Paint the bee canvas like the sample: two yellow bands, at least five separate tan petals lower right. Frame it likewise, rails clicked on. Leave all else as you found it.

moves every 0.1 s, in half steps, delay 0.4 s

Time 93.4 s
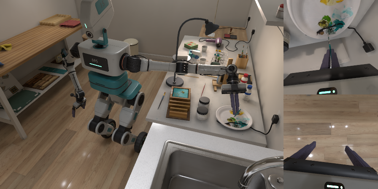C537 R336830626470594516547500588128e336703649 L629701468498561421598486487007e561668547

L497522492497492507500
L499522498
L499518498
L500514500
L500508500
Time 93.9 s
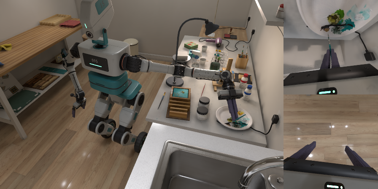C537 R336831626470594516547500588128e336703648 L627705462506558419600499506007e559677554

hold
hold
hold
L501496502
L499488498
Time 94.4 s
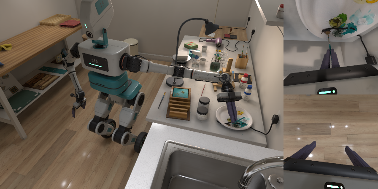C537 R336831626470594516547500588128e336703648 L626709461506558418600500507007e558679554

L487474485
L471466474501504504500
L442464477503514510500
L412464484506524515500
L396464496507528520500e502490503
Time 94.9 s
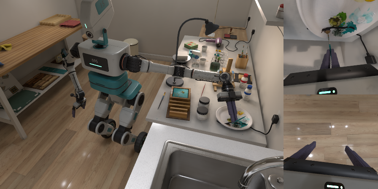C537 R336831626470594516547500588128e336703648 L626707461506558419600500507007e558678554

L389462503506530523500e501494502
L387462507507532524500e500492500
L385462508509532523500e502490496
L384464506509532523500e503492490
L385462508507532524500e503494488
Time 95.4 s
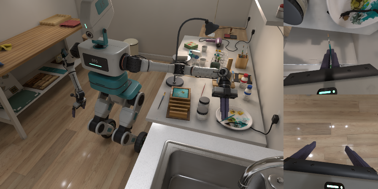C537 R336830626470594516547500588128e336703649 L602696457481561423598515488007e559675555

L387460510507534524500e503494483
L387458510507532524500e503496480
L387458510509532523500e502488486
L388460511508532521500e504478492
L390462512503534515500e504468499
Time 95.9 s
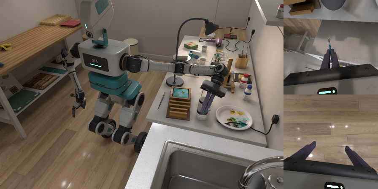C537 R336831626470594516547500588128e336703649 L574687459451559436587535465007e560673554

L392466513496536505500e503478498
L392474513487538492500e501496492
L393478515478540483500e501504487
L394480517474542481500e500506483
L394482517474544481500e501504470
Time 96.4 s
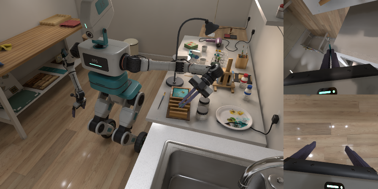C537 R336831626470594516547500588128e336703648 L544676462425552459566550444007e561668552

L394482517473546483500e502498464
L394482517474546484500e501496453
L394482517474544487500e498496445
L394482517474546487500
L395482518475548489500
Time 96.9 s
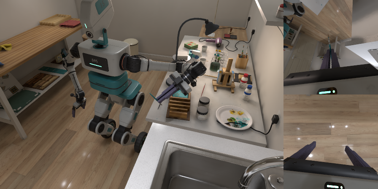C537 R336831626470594516547500588128e336703648 L514670466422559478543526414007e561668547

L394482517475548493500
L396482516477546495500
L396484516479544495500
L395488511485538496500
L395492504492530496500
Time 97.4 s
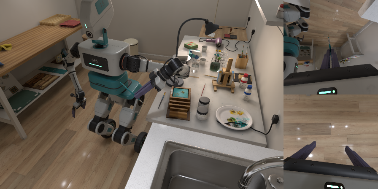C537 R336831626470594516547500588128e336703648 L481665472425566499498496400007e559663528

L394498499498522494500
L393500495503516493500
L395502494504516495500
L396502496504516495500e423466423
L394502497504516495500
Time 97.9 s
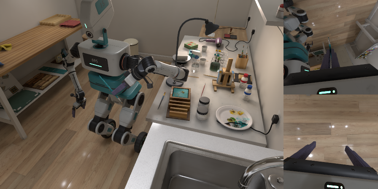C537 R336831626470594516547500588128e336703648 L455662474431571515466486407007e552656508

L393500495503516493500
L393502495504516495500
L395502494504516495500
L396502496504516495500
L394502497504516495500
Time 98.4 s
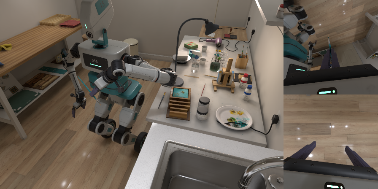C537 R336831626470594516547500588128e336704649 L426663473439574528450492414007e531646484

L395500494504514495500
L395500494504514495500
L395500494505516497500e363476507
L400500495505516497500e361478523
L423498496503512498500
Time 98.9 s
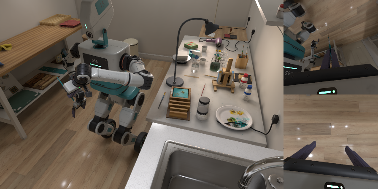C537 R336831626470594516547500588128e335703649 L397663472450576541436500423007e499640471

L450500496502506499500
L478500496500502500500
L493500497
L499498498
hold
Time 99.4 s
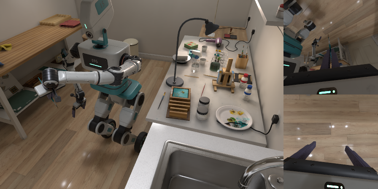C537 R336831626470594516547500588128e335703649 L372664471460576551427506432007e462636474

hold
B496500502
B491500505
B484500509
B478500513
B472499517
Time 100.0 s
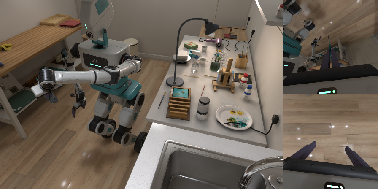C537 R336831626470594516547500588128e335703649 L370663470460576551426506433007e457635476

B466499521
B460499524
B455499527
B451499530
R499500498 L501500502 B446499533
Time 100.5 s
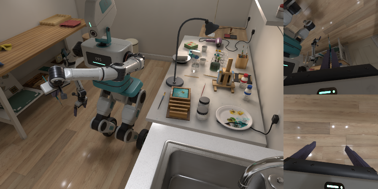C537 R339830630469594515544500590128e337703653 L379663476458576549429506430007e466635485

L503500500 B442498535
B439498537
B436498539
B433497540
B430497542
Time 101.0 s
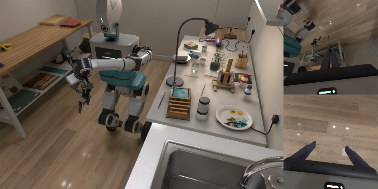C537 R346831642468594512534500594128e342703665 L402664494453576545437506423007e488635512

B429497543
B428497543
B428497543
B428497543
B429497543
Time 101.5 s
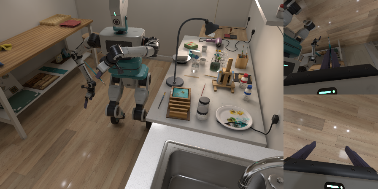C537 R353831661466594506519500598128e346703682 L432664522446576537450506414007e513635553

B431497542
B433498541
B435498539
B438498537
B442498535
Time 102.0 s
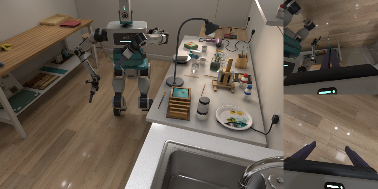C537 R358830682466594501503500600128e347703702 L458663559441576527465506407007e534635602

B446498533
B450499531
B454499528
B460499524
L499500498 B466499520
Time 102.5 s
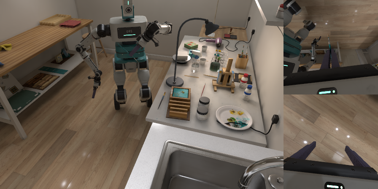C537 R359830701466594496488500599128e345703720 L476663594437576518479506402007e545635649

B471500517
R500500503 L499502498 B477500514
B484500510
L499502498 B490500506
hold
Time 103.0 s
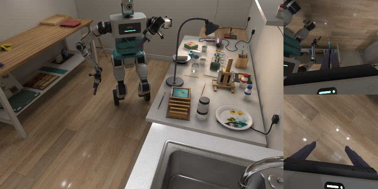C537 R358831715467594492477500597128e342703733 L486663621436576511489506401007e548635685

hold
hold
hold
hold
L514504510499496498500
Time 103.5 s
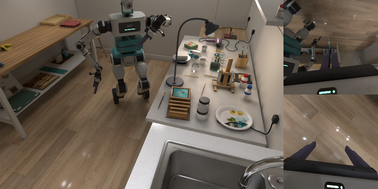C537 R357830719467594491475500597128e341703735 L488663629436576510492506400007e548635691

L533508523500490497500
L559512539500484497500
L576518551499480496500
L585520560501478494500
L586520562501476494500
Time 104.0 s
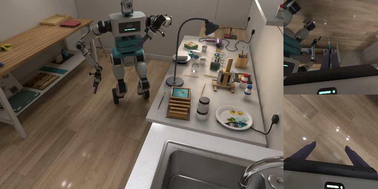C537 R357831719467594491475500597128e341703735 L489664629436576509493506400007e550635692

L586520559501476494500
L587518561499478496500
L587516561499478496500
L589514559499478496500
L588514558500478497500
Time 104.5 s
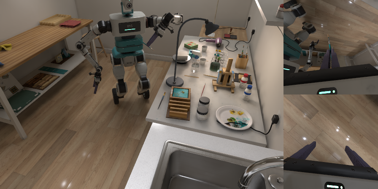C537 R357831719467594491475500597128e341703735 L511669644440579494516505401007e582639717

L588514558500476497500
L588512558499476498500
L591510558499478498500
L591510558499478498500
L588510558499476498500
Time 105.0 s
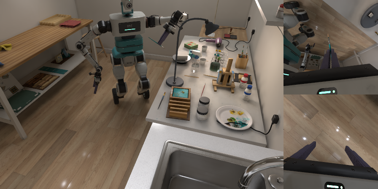C537 R357830719467594491475500597128e341703735 L533673659444581481536503407007e594644738

L589508559498476501500
L591506558498478501500
L589508557498478501500
L589506557498478501500
L591504558497478502500e481528560
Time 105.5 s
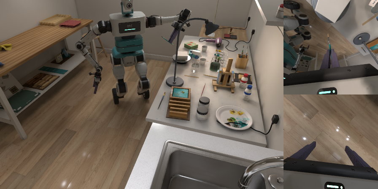C537 R357830719467594491475500597128e341703735 L558676675451581467556501417007e598652765

L589504559496478501500e480528551
L589504559497478502500e481526546
L591502558497476502500e480522541
L591504558497478502500
L588502558495478503500
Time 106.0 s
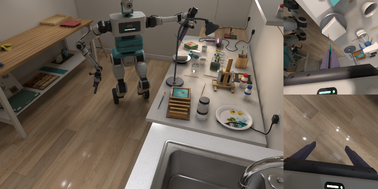C537 R358831719467594491475500597128e341704735 L583677691458579455573500431007e594659786

L584508556495480503500
L576520551497482502500e490510517
L557546538498488501500e487514519
L537570525e485516520
L520566515500498500500e490512514
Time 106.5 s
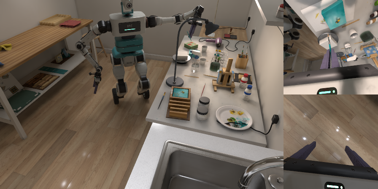C537 R357831719467594491475500597128e341703735 L610678709467574442587500450007e588665797

L510548507
L505524504
hold
hold
hold
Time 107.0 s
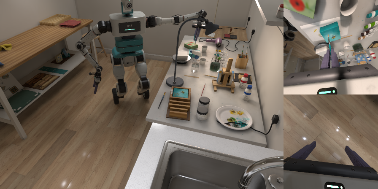C537 R358830719467594491475500597128e341703735 L622692717470573439590500456007e585668802

hold
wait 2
L497500495492500503500
L493500487485500506500
L489502481475500513500
L485504476467500516500
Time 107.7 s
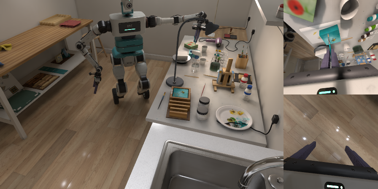C537 R357830719467594491475500597128e341703735 L622694717470573439590500457007e585668802

L484508477467500516500
L487512482472500513500e485536506
L492518489483500507500
L497522495493500505500
L500516500
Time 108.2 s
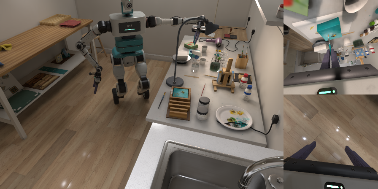C537 R357830719467594491475500597128e341703735 L619695713464556425590500456007e583672804

L501508502
hold
L500504500
hold
hold
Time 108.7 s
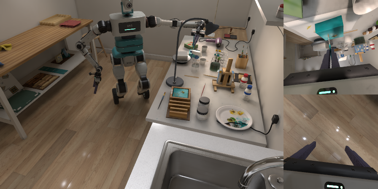C537 R357830719467594491475500597128e341703735 L618699711461545420590500456007e581678805

L499498498
L498494497
L498498497
L499502498
L498504501
L500504500
L499498498
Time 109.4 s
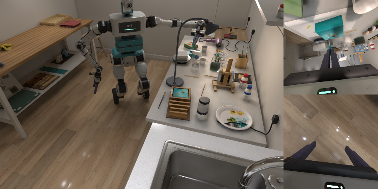C537 R357831719467594491475500597128e341703735 L618699710461546420590500456007e581677805

L498494497
L498498497
L499502498
L500504500
L500504500
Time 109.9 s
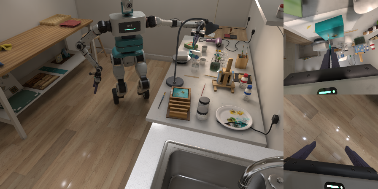C537 R358830719467594491475500597128e341703735 L617699710461545420590500456007e581677805

L499500498
L498494497
L498496497
L499502498
L500506500
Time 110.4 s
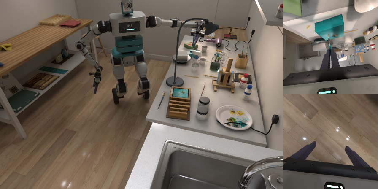C537 R357830719467594491475500597128e341703735 L617699710461545420590500456007e581677805

hold
L500498500
L498492501
L488494501e492510506
L478498501
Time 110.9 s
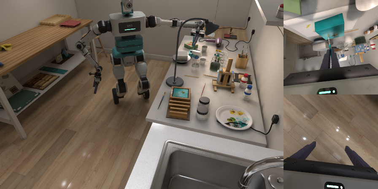C537 R357830719467594491475500597128e341703735 L616699709461545420590500456007e581677805

L484502499
L496506501
hold
L500504500
hold
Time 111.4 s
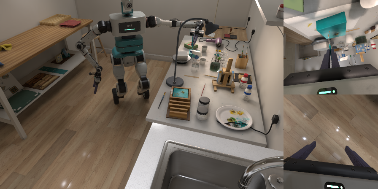C537 R358831719467594491475500597128e341703735 L614698709461545420590500457007e580679806

L500502500
hold
hold
L500498497
L499494496498500501500
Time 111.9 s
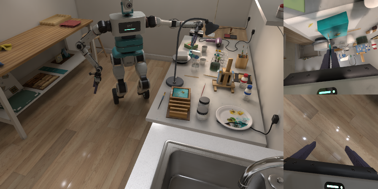C537 R357830719467594491475500597128e341703735 L613699709461545420590500456007e579679806

hold
L500502500497500500500
L500506500
hold
L500498497
L501494494
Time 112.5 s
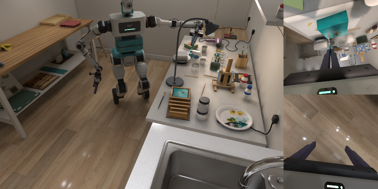C537 R357831719467594491475500597128e341703735 L613699709461545420590500456007e579679806

L499496496
L499502498
L500506500
L500506500
L500498497
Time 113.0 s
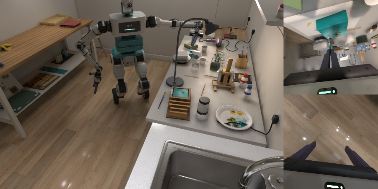C537 R357830719467594491475500597128e341703735 L613698708461544419590500456007e579679806

L499494496
L499496496
L499502498
L500506500
L500506500
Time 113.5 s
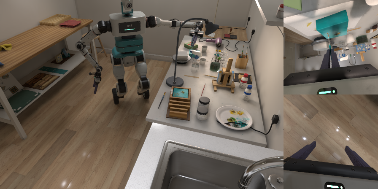C537 R357830719467594491475500597128e341703735 L613699707461544419590500456007e580679806

L500498500
L498492501
L487494507
L478500511e483514514
L483502507
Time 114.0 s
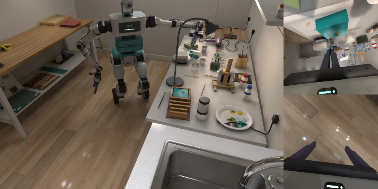C537 R357830719467594491475500597128e341703735 L613699707461544419590500456007e580679806

L494504502
L500506500
L500504500
L500498503
L498494504
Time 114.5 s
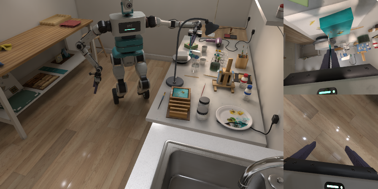C537 R358830719467594491475500597128e341703735 L610699709461544419590500456007e577680808

hold
L500502500
L500506500
L500506500
L500498503
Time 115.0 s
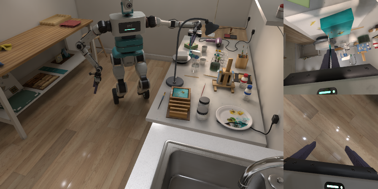C537 R357830719467594491475500597128e341703735 L610699709461544419590500456007e577680809

L499494506
L500496503
L500502500
L500506500
L500506500
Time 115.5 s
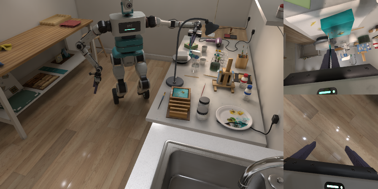C537 R357830719467594491475500597128e341703735 L610699710461544419590500456007e577680809

L500498503
L498494504
hold
L500502500
L500506500
